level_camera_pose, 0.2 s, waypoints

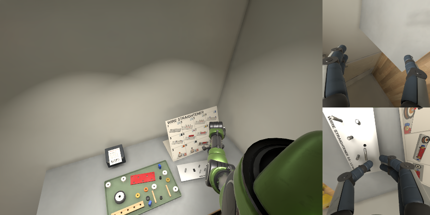R 334 884 567, 2 99 12, -12 -12 99, 14, tips 0 -16 145, 12 15 147, -12 15 147. L -427 734 90, -48 67 56, 44 74 -51, 126, tips 0 75 145, 12 -74 147, -12 -74 147. Base. Camera 1771, 0 63 77, 100 0 0
R584721392502599512488488599014t500500500i500500500m500500500 L393684272452567556544574449126t500500500i500500500m500500500 B500500500

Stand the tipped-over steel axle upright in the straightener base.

R581720388501600506460495592014t500501500m500499500
